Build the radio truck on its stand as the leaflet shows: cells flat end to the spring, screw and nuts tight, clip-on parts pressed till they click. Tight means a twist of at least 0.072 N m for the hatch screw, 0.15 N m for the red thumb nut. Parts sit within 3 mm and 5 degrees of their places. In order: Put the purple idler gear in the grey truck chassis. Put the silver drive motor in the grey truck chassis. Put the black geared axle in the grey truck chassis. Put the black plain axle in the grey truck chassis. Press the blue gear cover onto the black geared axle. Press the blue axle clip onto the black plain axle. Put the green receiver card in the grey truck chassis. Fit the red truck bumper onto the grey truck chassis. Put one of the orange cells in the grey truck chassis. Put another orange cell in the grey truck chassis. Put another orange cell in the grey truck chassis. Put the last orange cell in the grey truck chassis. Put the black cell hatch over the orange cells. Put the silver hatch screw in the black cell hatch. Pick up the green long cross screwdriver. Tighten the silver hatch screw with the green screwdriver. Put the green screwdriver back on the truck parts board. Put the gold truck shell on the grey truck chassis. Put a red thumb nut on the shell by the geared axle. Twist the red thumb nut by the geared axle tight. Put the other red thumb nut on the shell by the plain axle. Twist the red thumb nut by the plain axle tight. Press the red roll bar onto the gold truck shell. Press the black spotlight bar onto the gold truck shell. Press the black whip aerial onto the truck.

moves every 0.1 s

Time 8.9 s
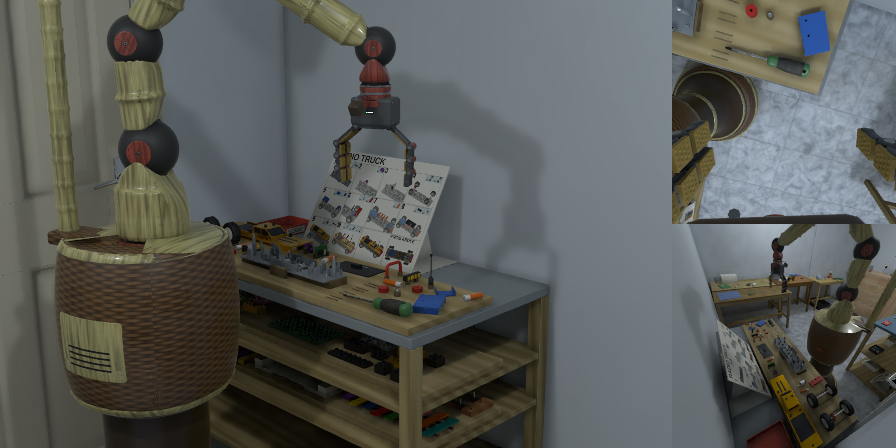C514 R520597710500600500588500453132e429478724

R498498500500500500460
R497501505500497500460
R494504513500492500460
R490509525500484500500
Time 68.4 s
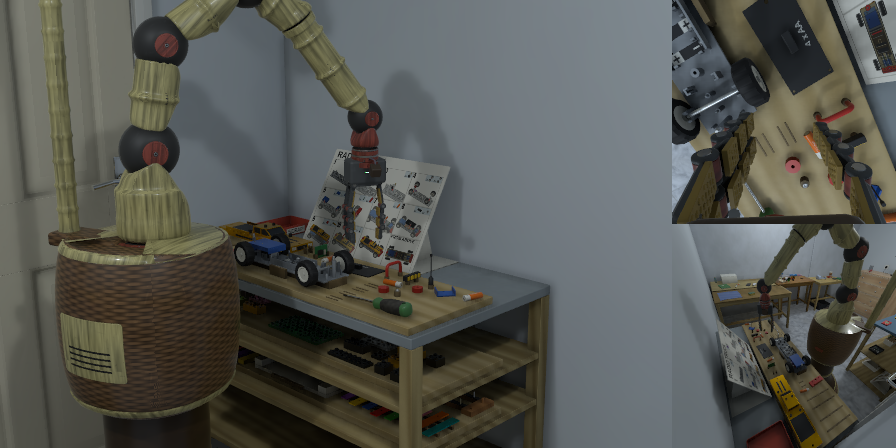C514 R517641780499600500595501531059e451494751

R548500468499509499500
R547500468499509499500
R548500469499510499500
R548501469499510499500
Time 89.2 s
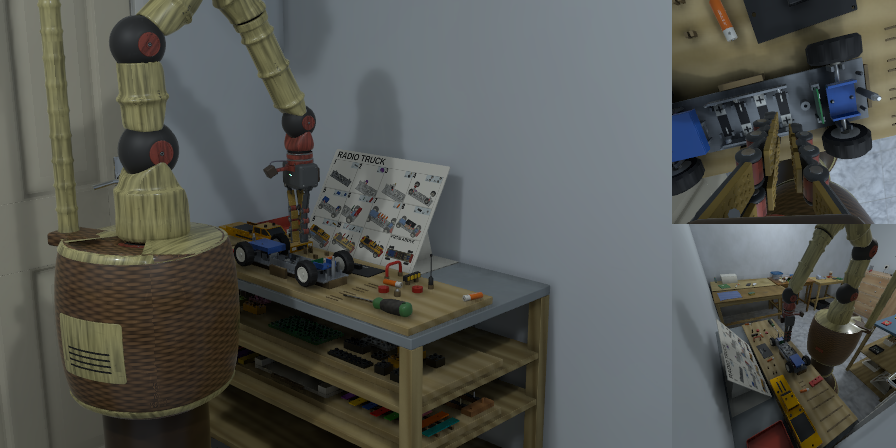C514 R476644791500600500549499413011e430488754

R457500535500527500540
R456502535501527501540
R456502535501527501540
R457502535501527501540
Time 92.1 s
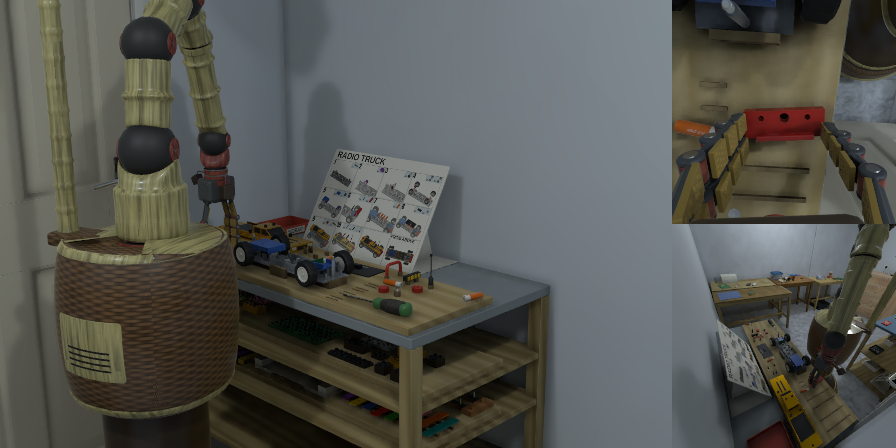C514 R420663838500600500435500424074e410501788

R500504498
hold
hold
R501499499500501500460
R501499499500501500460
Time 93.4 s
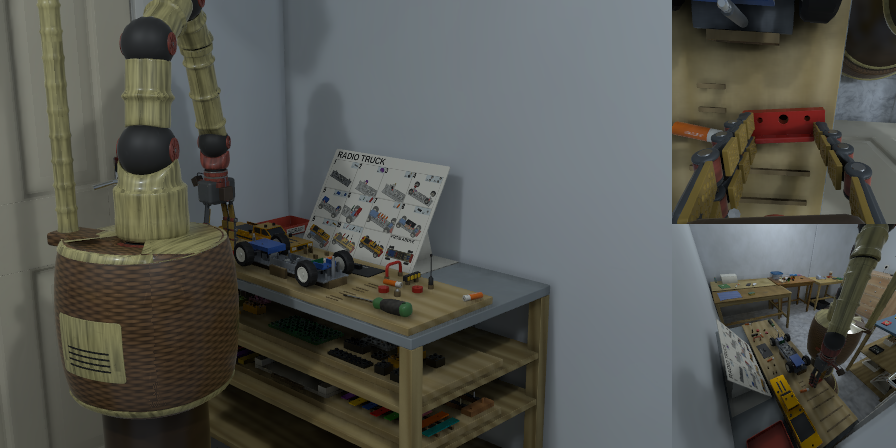C514 R420663838500600500435500424059e410502789

hold
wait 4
R500490498
R501479498500499500500
R504463496500496500500
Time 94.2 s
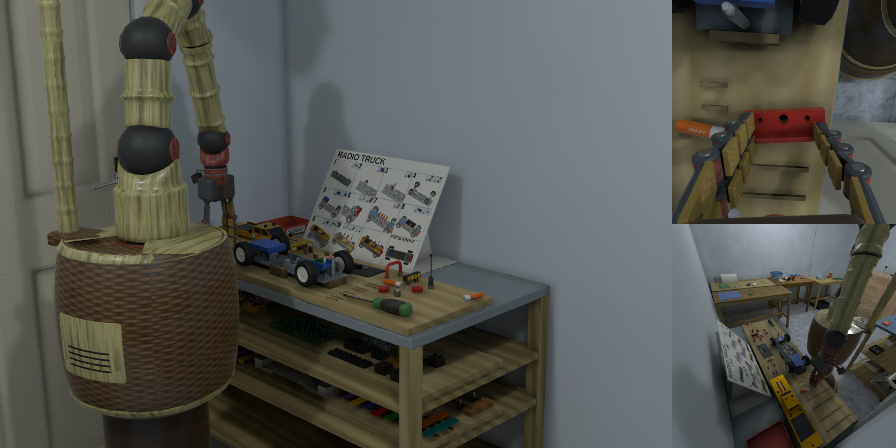C514 R420661838500600500435500424059e410500786

R509455491500491500500
R517457484499482501500
R525466478499474501500
R530480474499468500500
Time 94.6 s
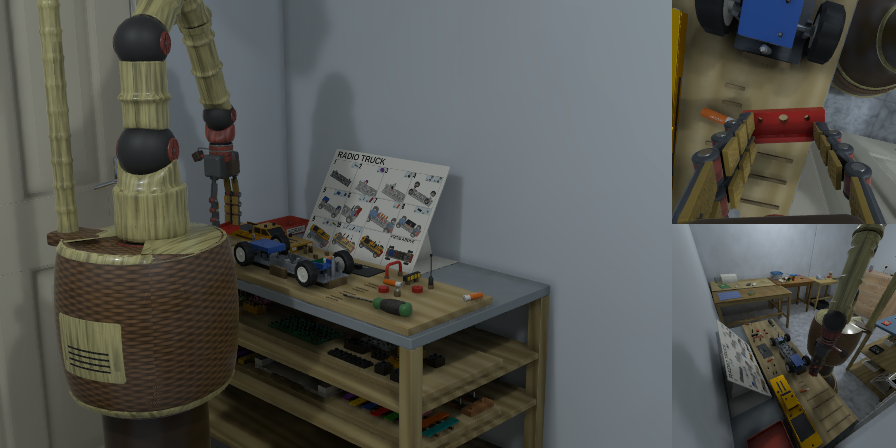C514 R426644832500600500455500411059e411490773

R532490472499466499500
R532496472499466499500
R531497472499466500500
R531497471499466500500
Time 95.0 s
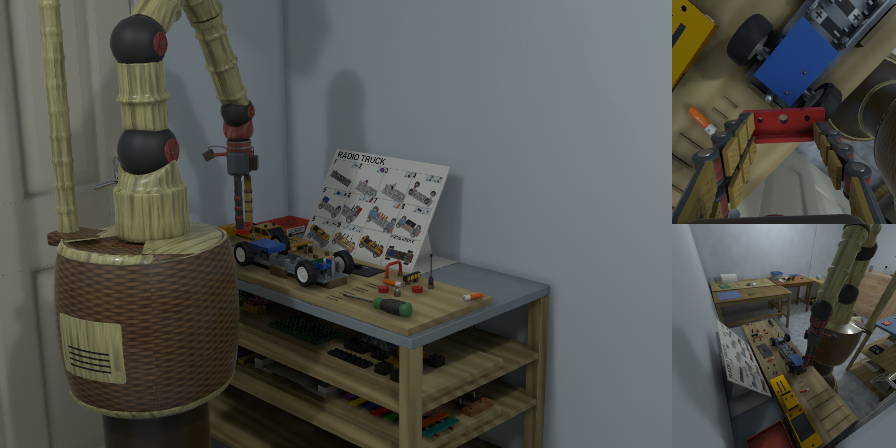C514 R438641823500600500495500400059e415487765

R531497471500466499500
R532497472500466499500
R532496472499466499500
R531497472499466499500
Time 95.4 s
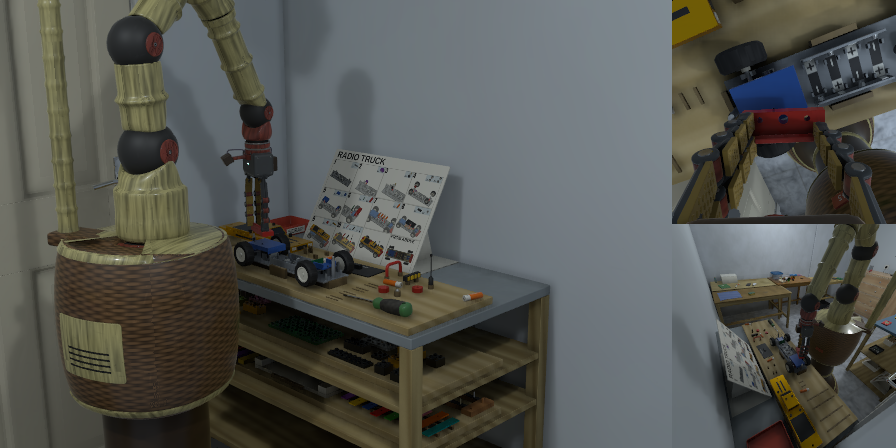C514 R452640810499600500548501412059e419486759

R531497472499466499500
R531497471500466499500
R532496471500466499500
R532496471499466499500
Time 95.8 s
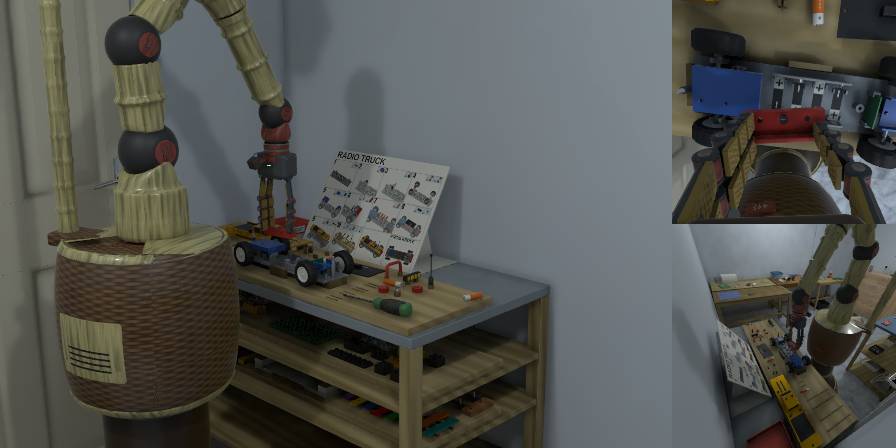C514 R465640799500600501583501444059e423485754

R531497472499466499500
R531497472499466499500
R531497472499466499500
R531496472499466499500
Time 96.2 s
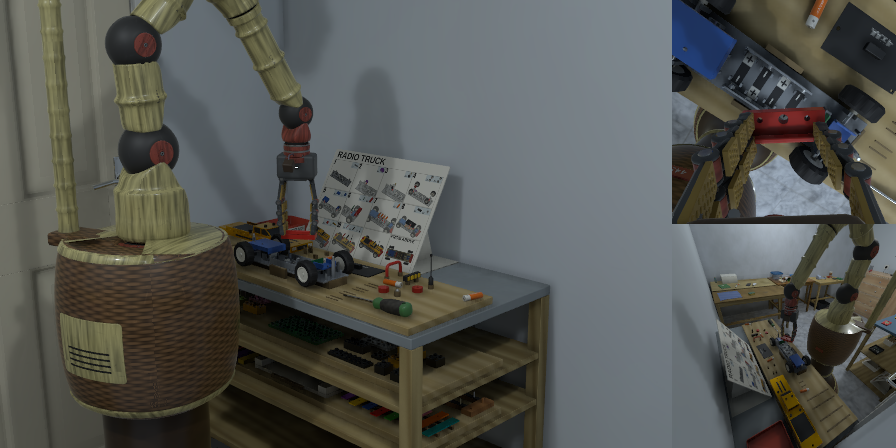C514 R478639788500600501599500490059e428485750

R531497472499466500500
R531497472499466500500
R531498473500466499500
R530500473500466499500
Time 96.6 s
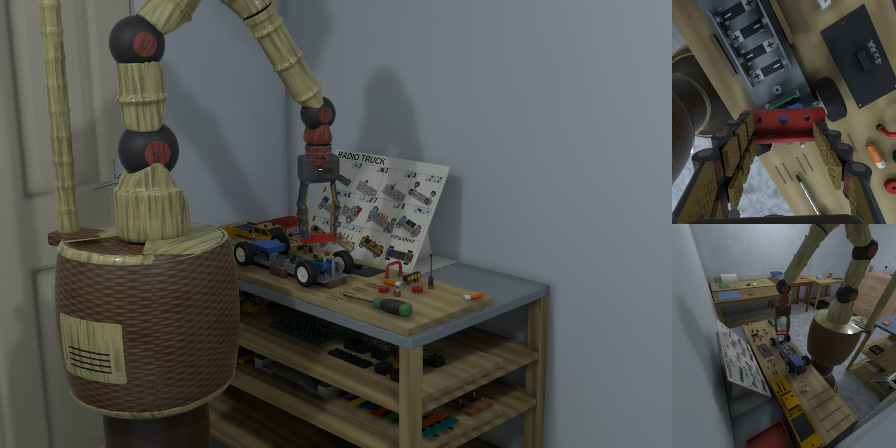C514 R491638777499600501593500537059e434486747

R527505474499469499500
R521511480499476499500
R513516488499485499500
R505512494500493499500
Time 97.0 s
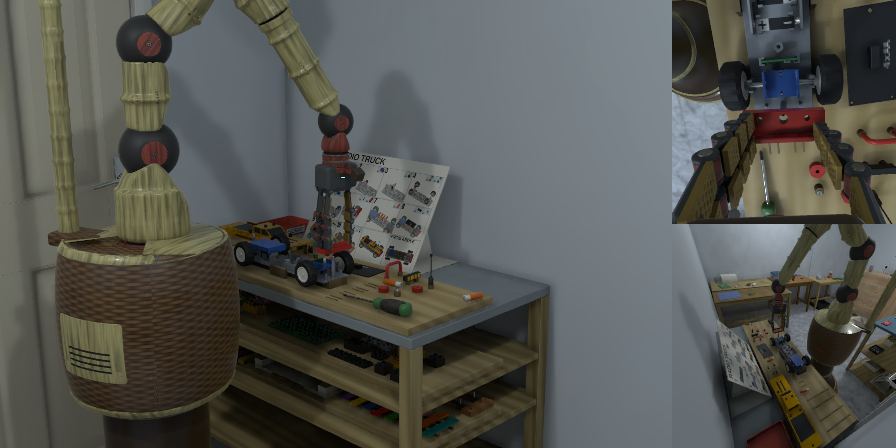C514 R500642769499600500574500567059e442489746

hold
hold
hold
hold
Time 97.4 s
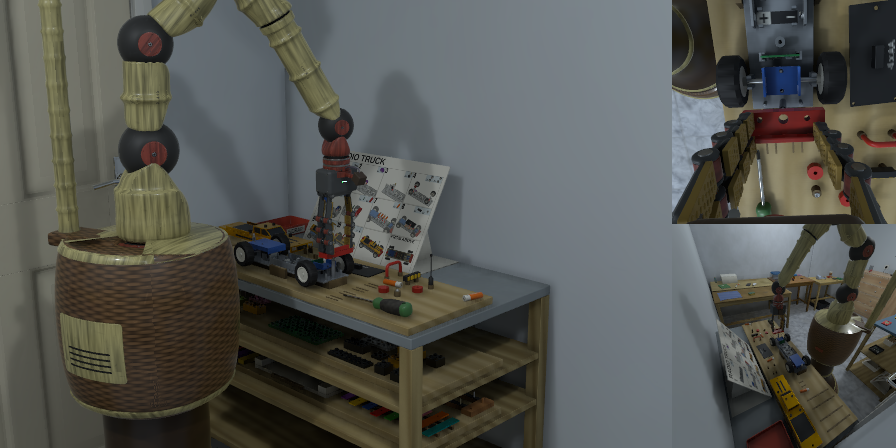C514 R500644768500600500573500568059e442490746

R500499500
R500501500499500503500
R501505500499500508500
R502508500499500510500
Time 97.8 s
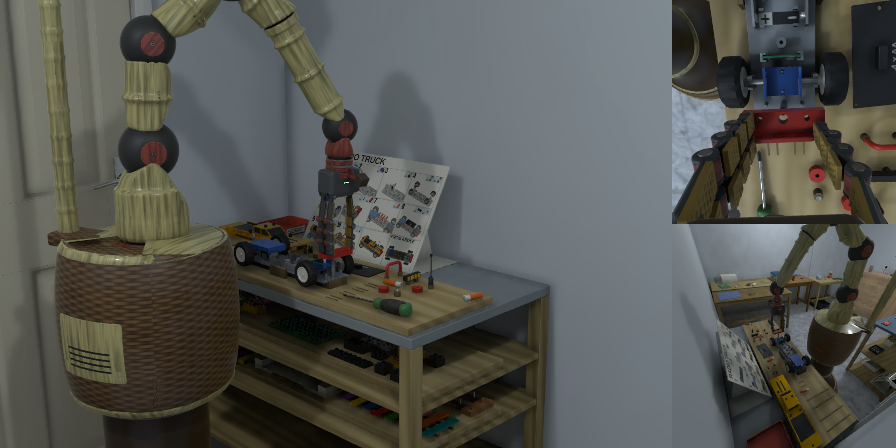C514 R500645768495600499573504568059e446491747

R502508500500500507500
R500505500500500503500
R499502500
R498501500
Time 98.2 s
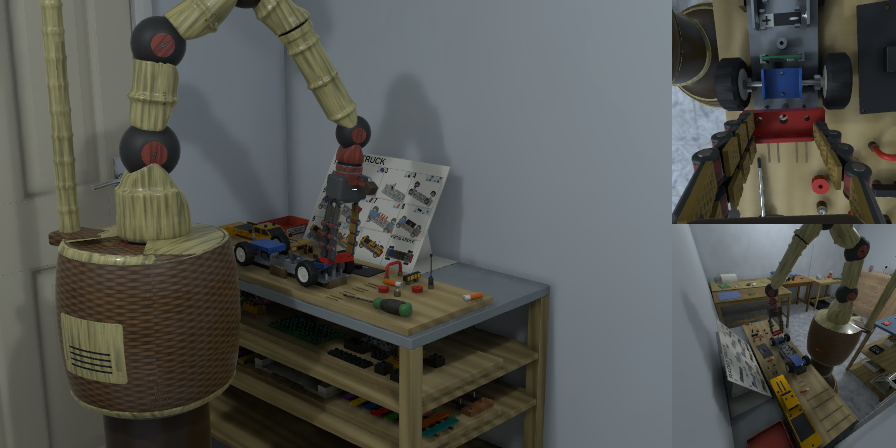C514 R501648769488599499573509568059e451494748

R497501499
R496500499
R496501499500500499500
R496501500500500496500
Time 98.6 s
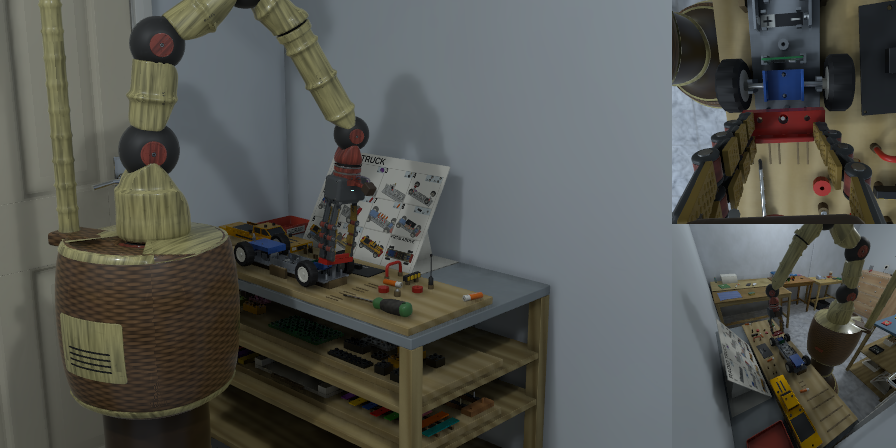C514 R501649768489599499573509568059e451494748

R496500500500500492500
R496500500500500491500
R497502500500500493500
R499502500500500496500
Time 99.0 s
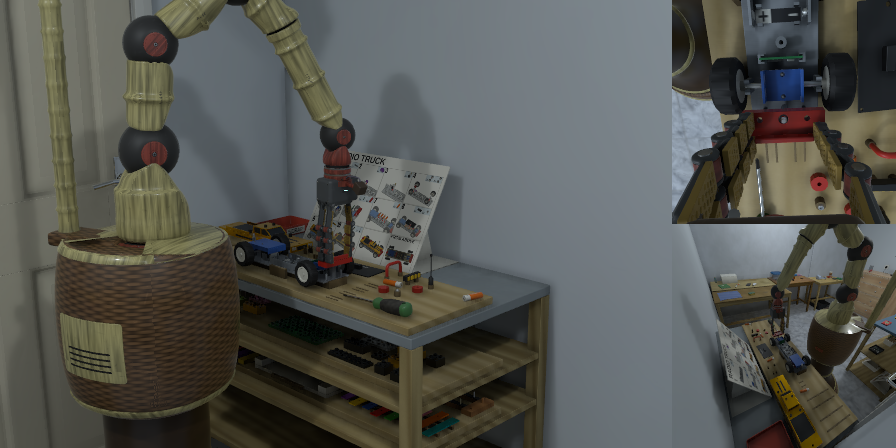C514 R500650769499600499573501568059e446493748

hold
hold
hold
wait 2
R498498499
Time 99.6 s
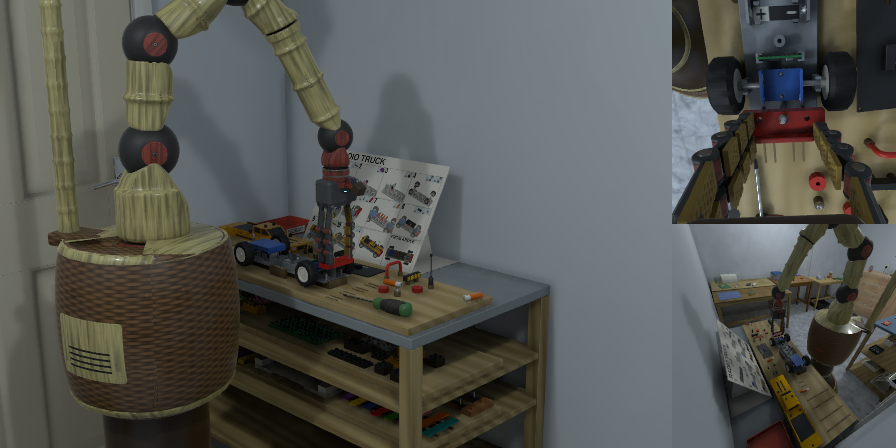C514 R500650769500600499573500568059e446493748

R497498499
hold
hold
hold
R498505499
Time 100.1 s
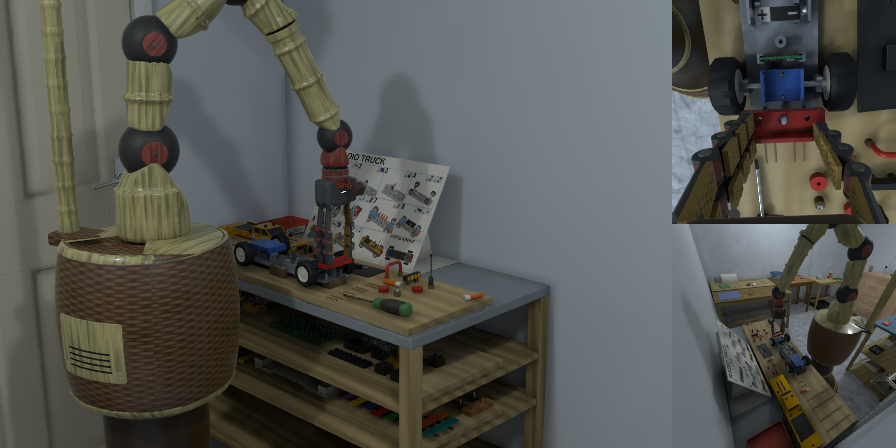C514 R500650769501600499573500568059e446493748

R498511499
R499515500
R499514500
R499511500
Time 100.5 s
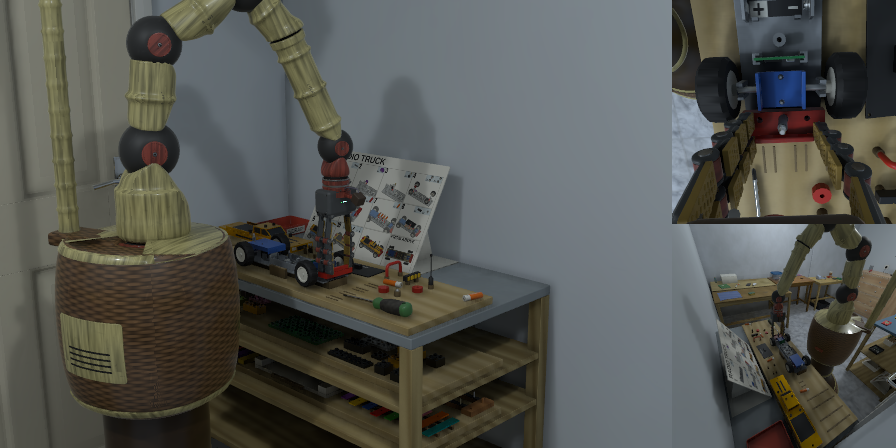C514 R500657769500600499573501568059e450496749

R499508500
R499504500
hold
R498500499
hold
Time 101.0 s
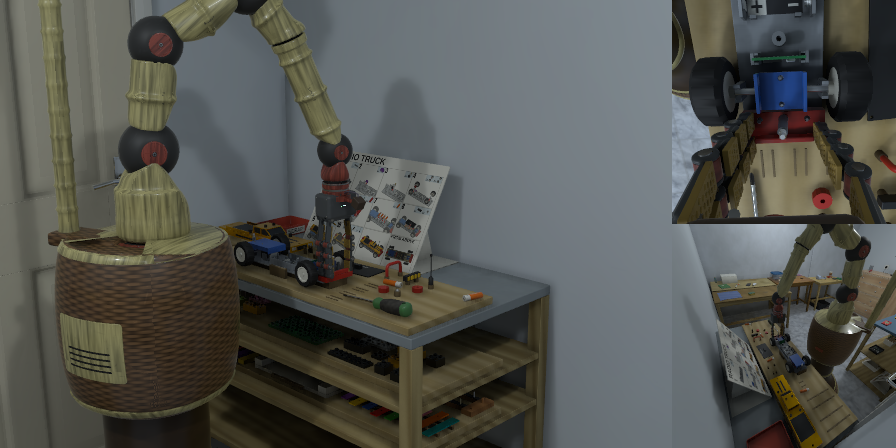C514 R500658769501600500573500568059e452498750

R498500499499500500510
R498500499499500500505
hold
hold
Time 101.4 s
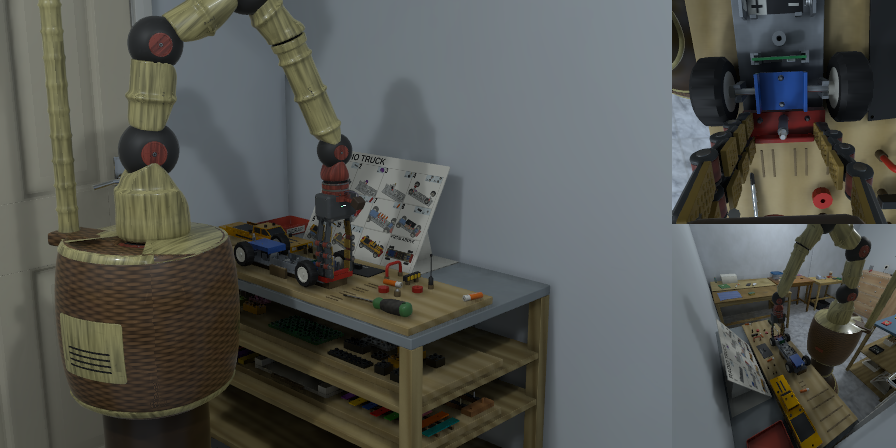C514 R500658769501600499573500568061e452498750

hold
hold
hold
hold
R498491499
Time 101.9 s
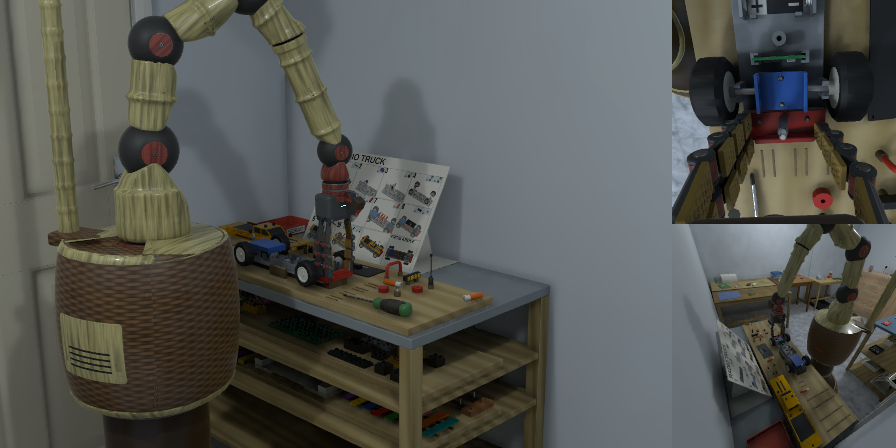C514 R500658769501600499573500568064e452498750

R498483499
R499475500
R497472502500499500500
R492468510500495500500
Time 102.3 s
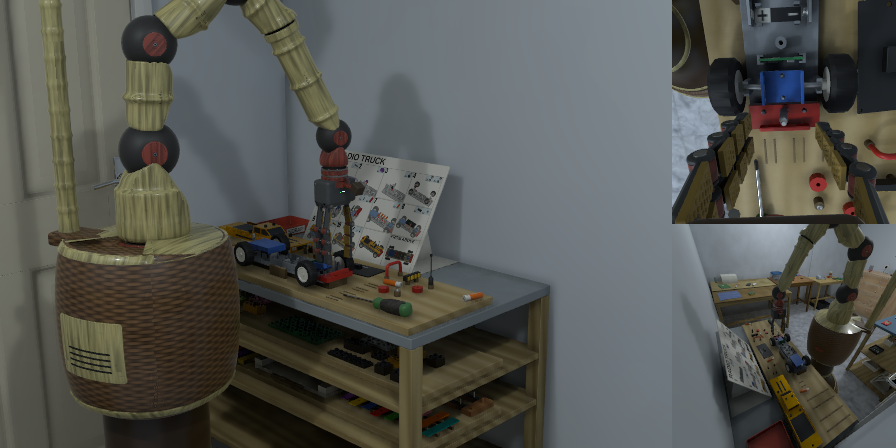C514 R499650769501600499573500568064e446493748

R484469520500490501460
R476477532500485500460
R469488540500482500460
R466497543500480501500
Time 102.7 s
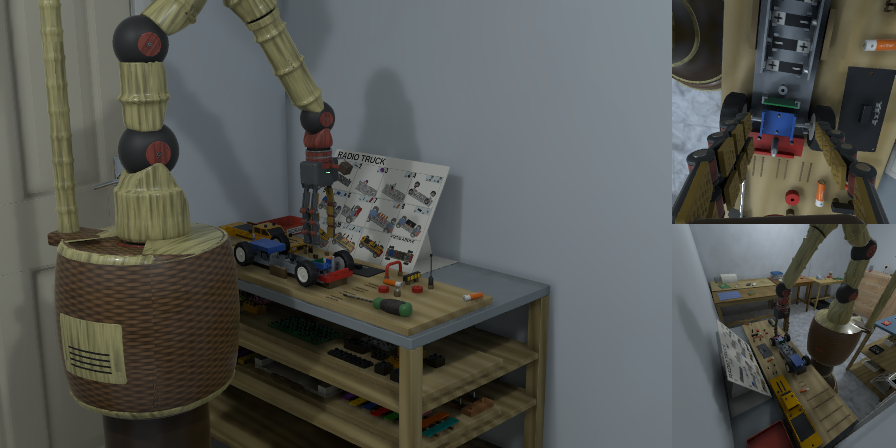C514 R489641783502600498556501583064e436488750

R466500544501479501500
R466502544502479501460
R466502544502479501500
R467502544501479502500
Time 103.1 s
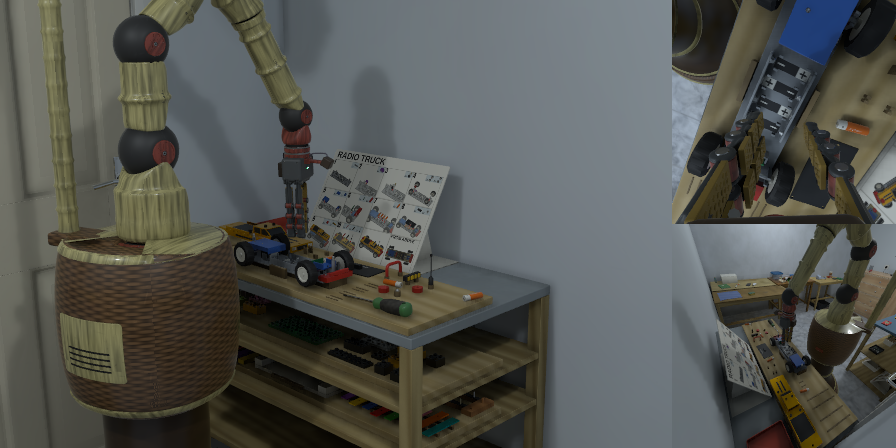C514 R477642799502600499533501595040e430488758

R467502544501479501500
R467502544501479501500
R466502543501478501500
R467502544501479501500
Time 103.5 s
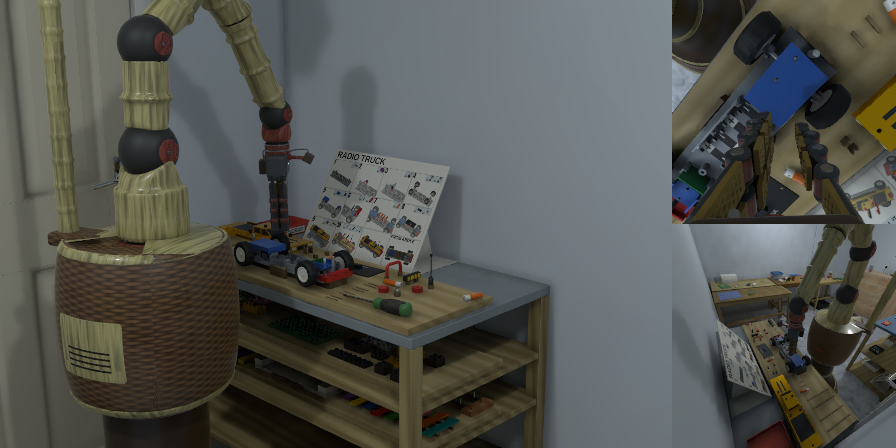C514 R463643817501600499503501600023e426490767

R467502544501479501500
R467502544501479502500
R467502544502479502500
R467503544502479501500
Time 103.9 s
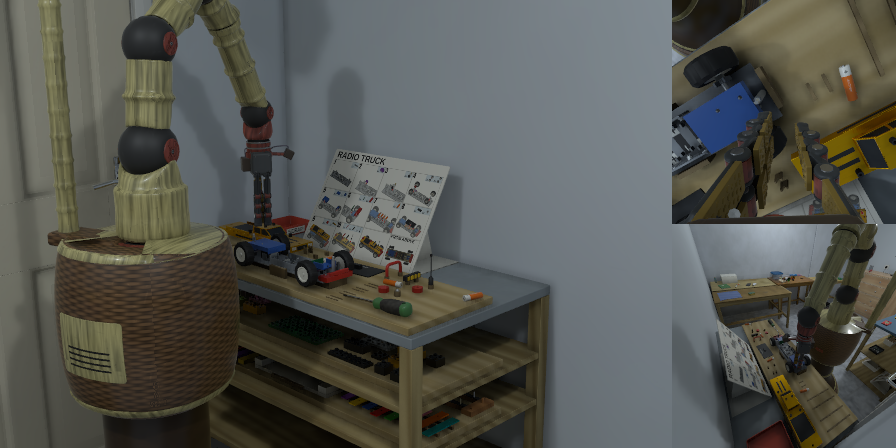C514 R448644838501600499470501595023e421493777

R468505543501479501500
R470513540501481501500
R474521535501483501500
R483526522501489501500
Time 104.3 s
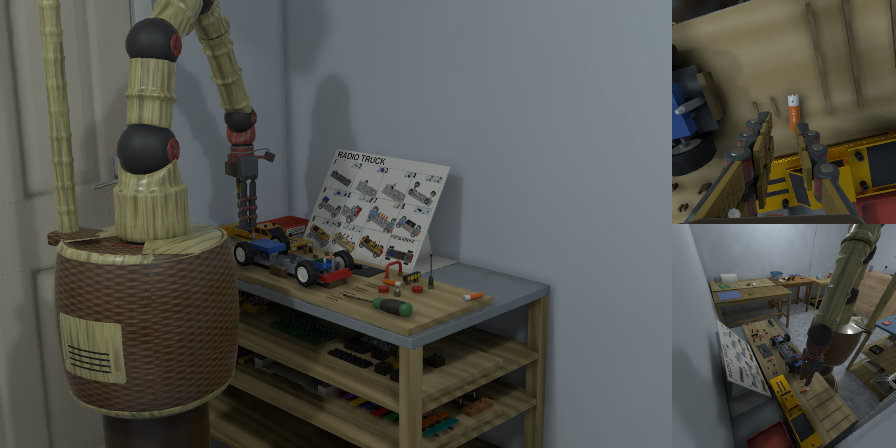C514 R436651854501600499446501584023e417499789

R492524511501494501500
R498515502
hold
hold
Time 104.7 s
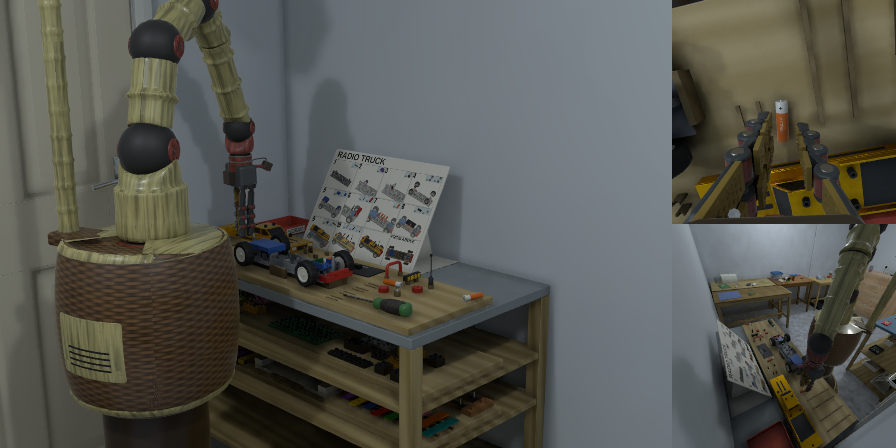C514 R435657856500600499444501583023e417504794

hold
R500499500
hold
R501499500
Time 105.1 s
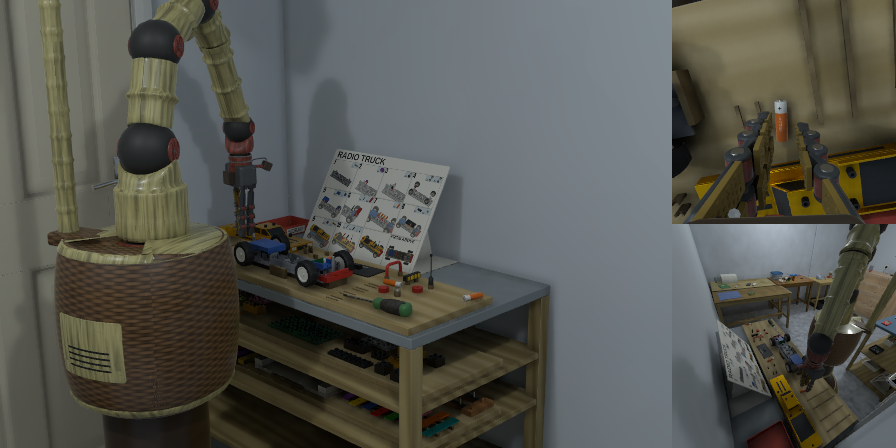C514 R435657856500600500444500583023e417504794

R502499499
hold
hold
hold
R500504498
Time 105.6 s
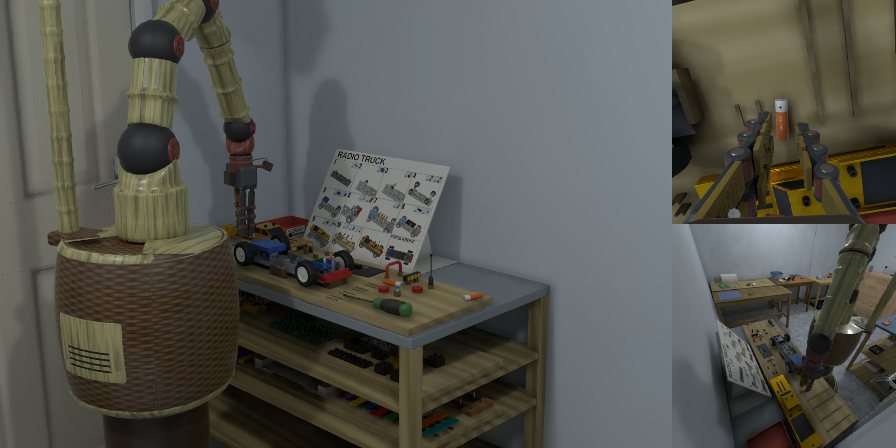C514 R435657856500600500444500583023e417504794

R500510498
R500515497
R500514498
R500512498
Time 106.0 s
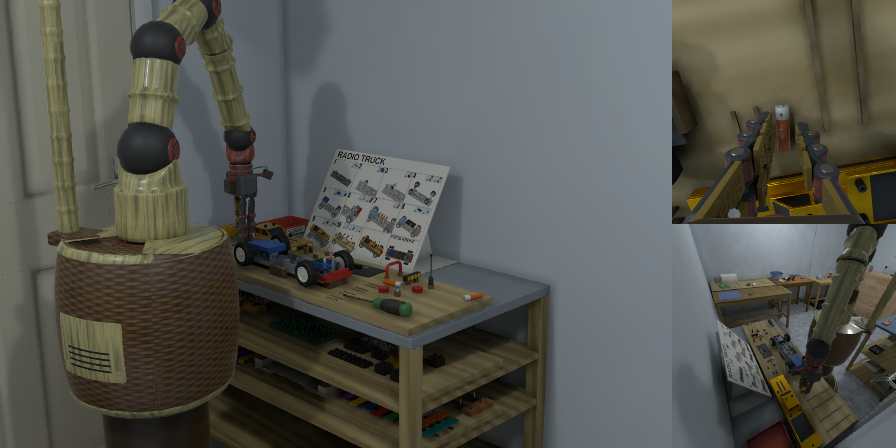C514 R435663856500600499444500583023e418507797

R500509498
R500504498
hold
hold
R501499499501500501477
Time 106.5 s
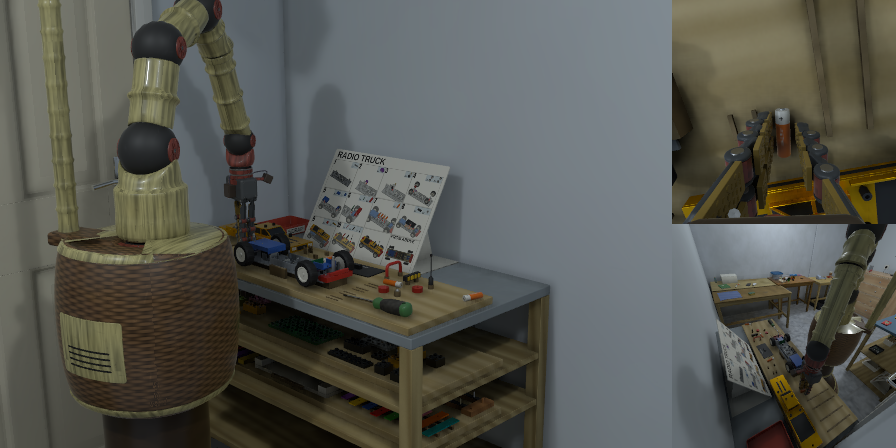C514 R435665855500600500444500583023e418509799

R501499499
R501499499500500500500
R500498499
hold
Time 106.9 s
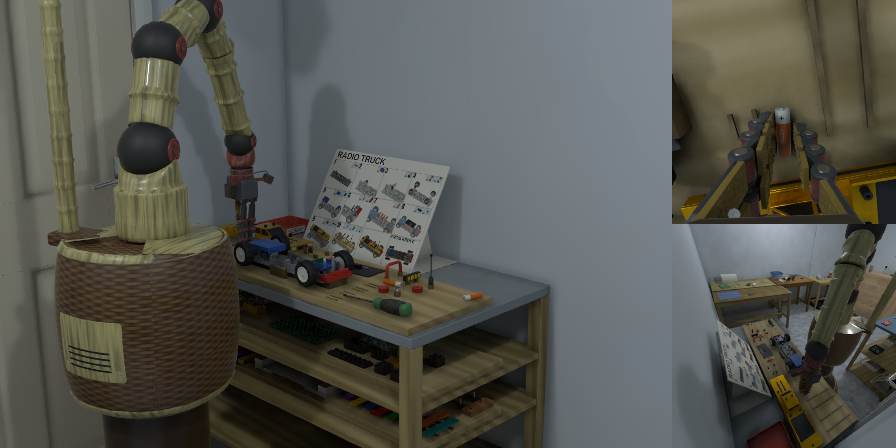C514 R435666855500600500444500583015e419509799

hold
hold
hold
hold
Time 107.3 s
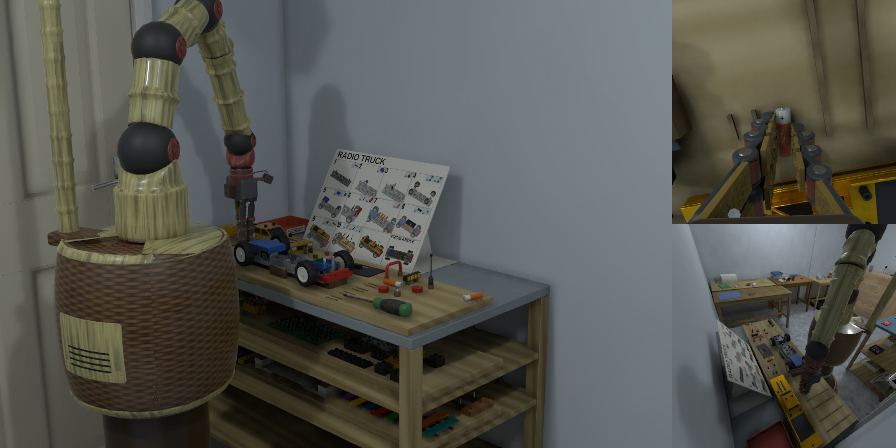C514 R435665855500600500444500583013e419509799

hold
hold
hold
R500498497
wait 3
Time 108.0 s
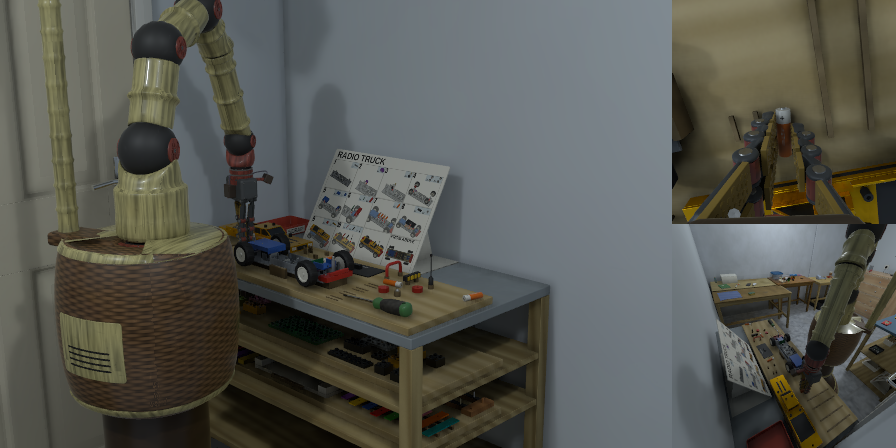C514 R435665855500600500444500583013e419509798

R501487499
R501475498500502500500
R503460495500508500500
R506455489499516500500
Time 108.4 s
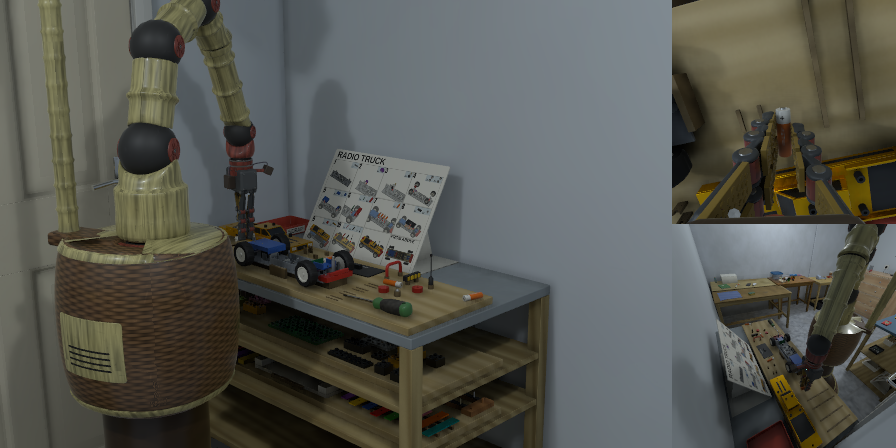C514 R435659855500600500446500584013e417503793

R510463484498525500500
R512478479498532500500
R514491478498535500500
R514495478497536499500
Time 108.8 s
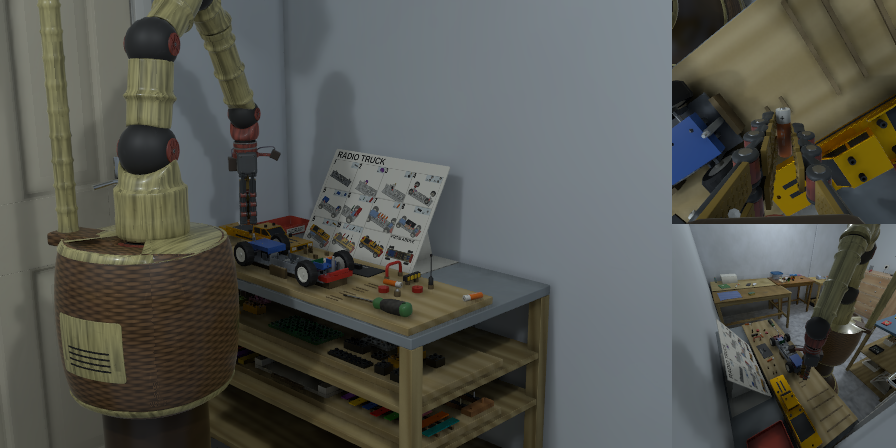C514 R440646847500600499487501599013e418496785

R513497478497536500500
R512496479498535500500
R512497478498535500500
R513496478498536500500
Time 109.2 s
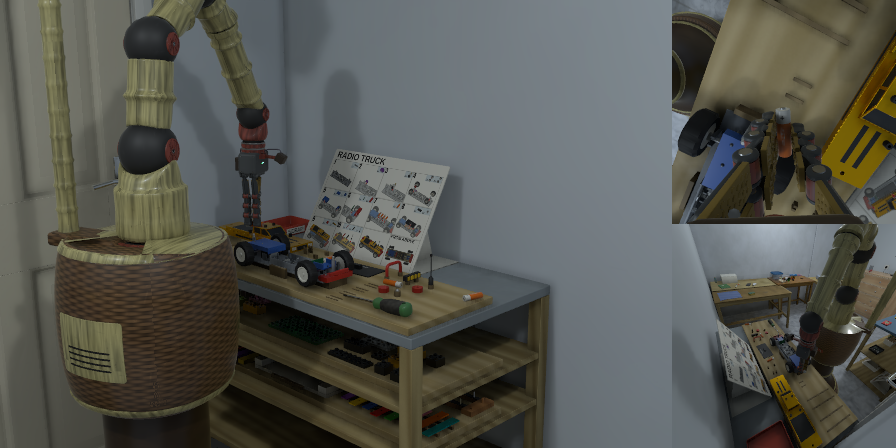C514 R444646840498600496531504595013e421495781

R513496478498536501500
R513497478498535501500
R512497478498535501500
R512497478499535501500
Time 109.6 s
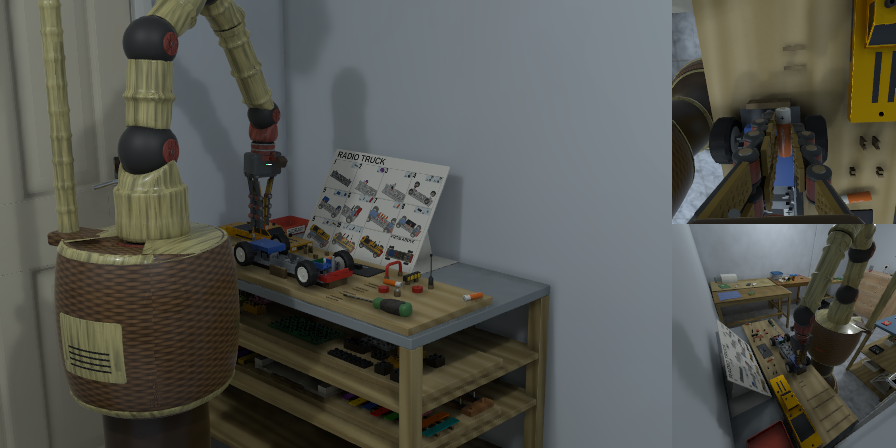C514 R450645830494600496578507562013e424493776

R512496478499535501500
R513497479499535502500
R513497479499535502500
R513497479499535501500
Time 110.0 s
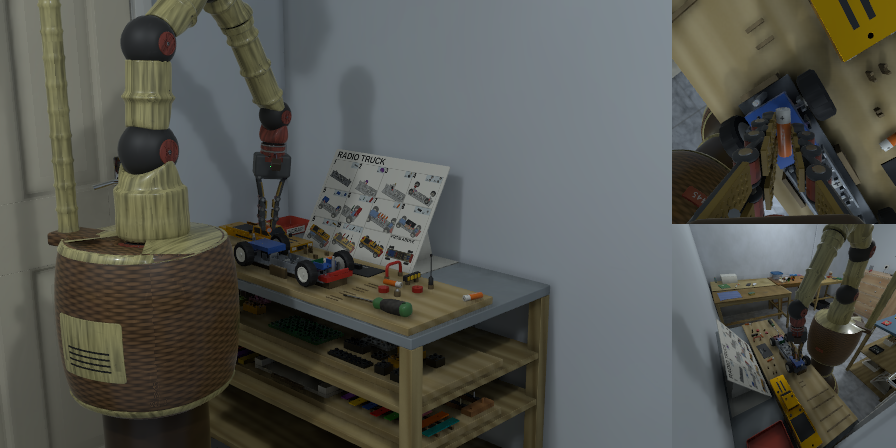C514 R456644822490599499598510517013e427491770

R512497479499535501500
R511497479500535502500
R512497479500535502500
R512499479500535501500
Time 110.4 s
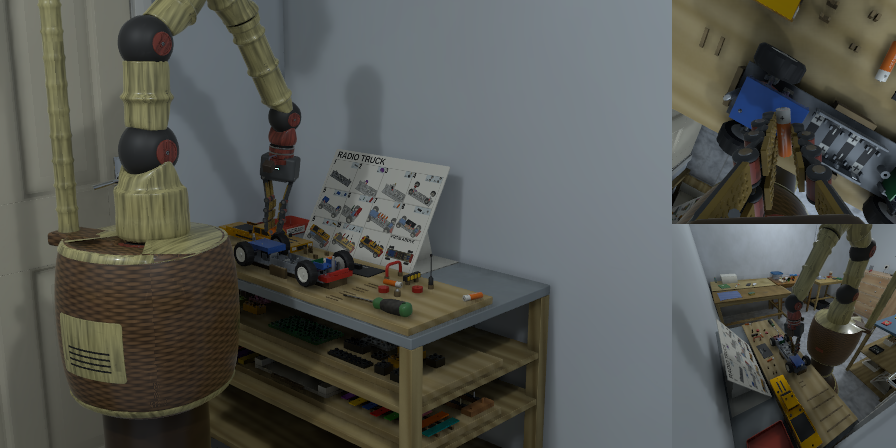C514 R460643815488599504595513473013e429489764

R512506480500535501500
R511515481501532501500
R508523486501522500500
R504525492500512500500
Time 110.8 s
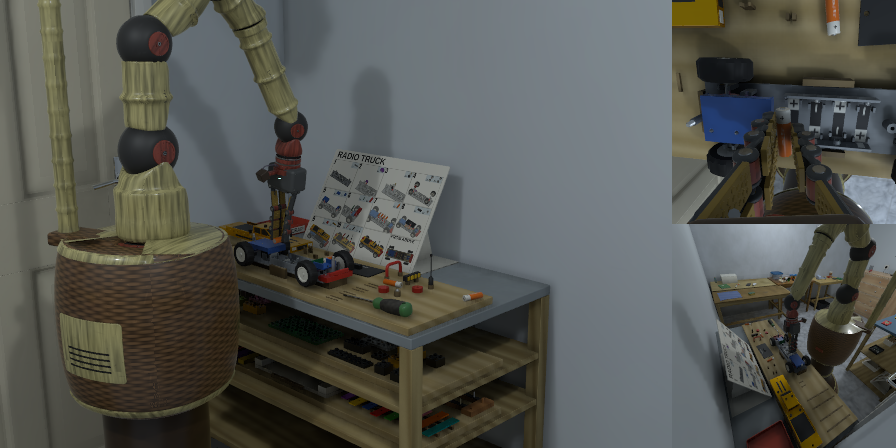C514 R465649806489599511570515431013e434491762

R501516497
hold
hold
hold
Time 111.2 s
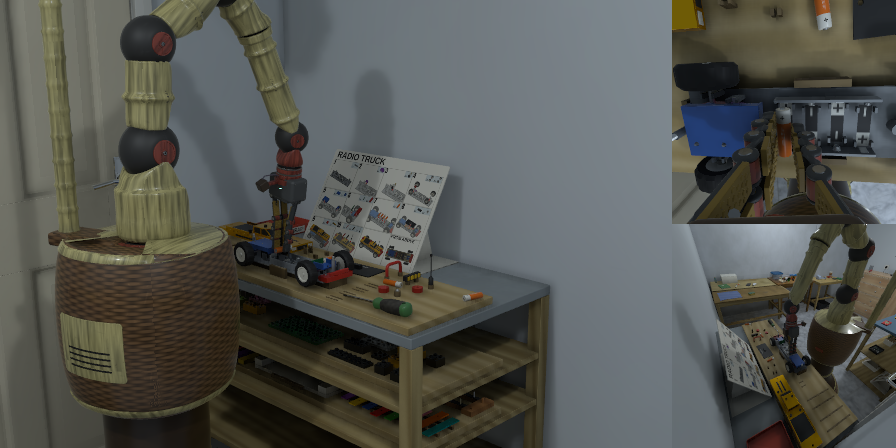C514 R466654806490599511568515428013e436493764

hold
hold
R499499500
R499499501
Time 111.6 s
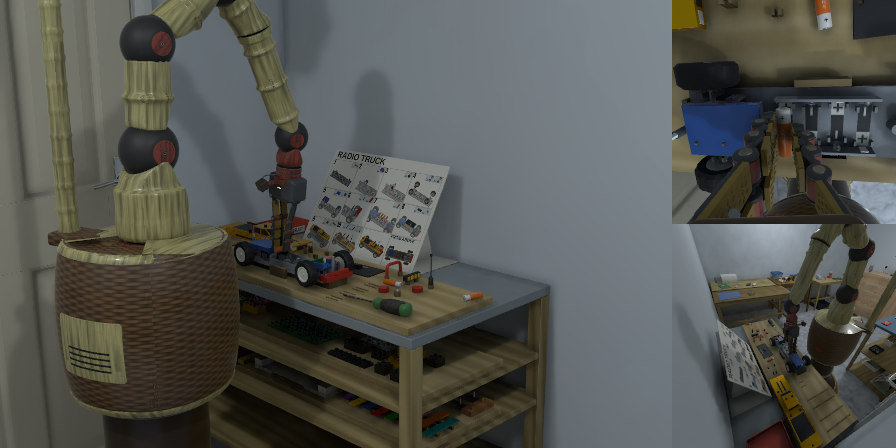C514 R466654806490599511568515428013e436493764

hold
R500499500501500500500
hold
hold
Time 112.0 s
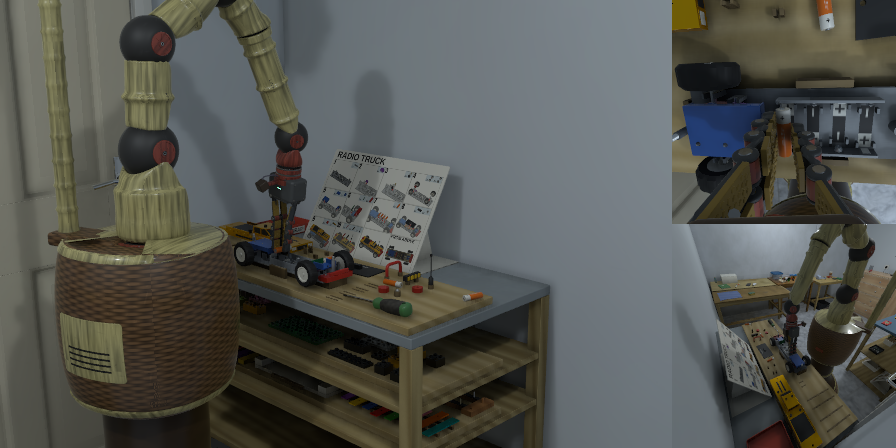C514 R465654806490599511568515428013e436494764

R499503498
R498509498
R498511498500500499500
R498509499
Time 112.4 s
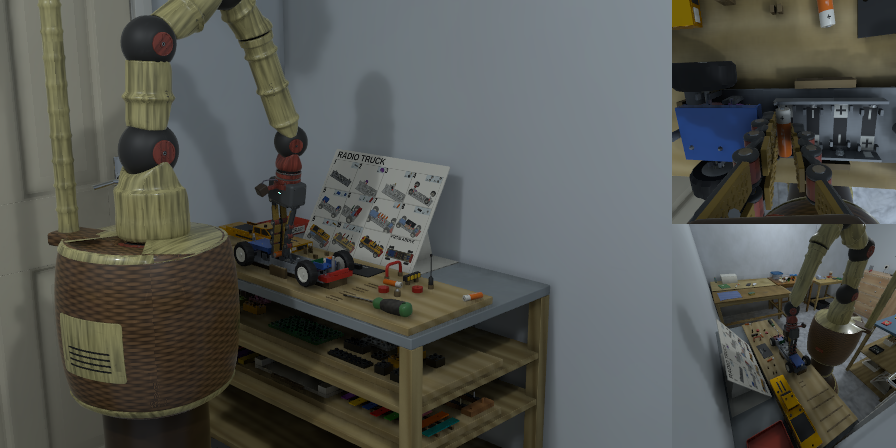C514 R465657806490599511568515428013e437496765

R499508499
R500507499500500500500
R500504499
hold
